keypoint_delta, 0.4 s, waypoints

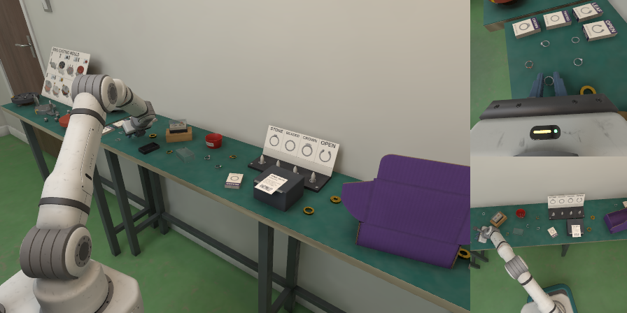R -465 610 1287, -49 67 56, 76 0 65, 20. Base. Camera 1442, -2 50 87, 100 3 0

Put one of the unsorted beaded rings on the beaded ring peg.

R543461465526492536528493518
